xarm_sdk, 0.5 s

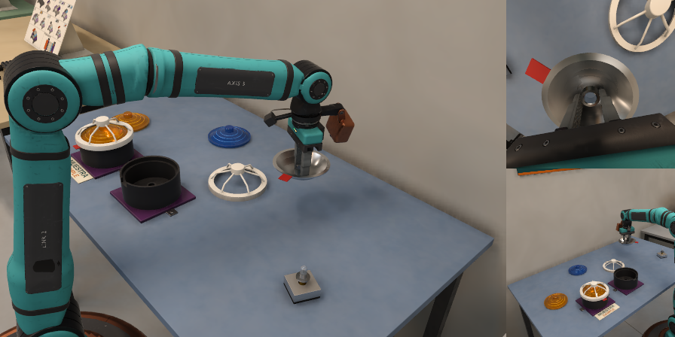R 642 -289 137, 0 -1 -100, 57 82 -1, 31. Base. Camera -217 -807 757, 67 52 -53, 63 -78 2
arm.set_servo_cartesian([642.5, -288.8, 136.6, -179.5, 0.3, 145.2])
arm.set_gripper_position(240)
base.move(0.0, 0.0, 0.0)

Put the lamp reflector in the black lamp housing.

arm.set_servo_cartesian([566.9, -164.2, 154.8, -179.7, -0.2, 138.3])
arm.set_gripper_position(0)
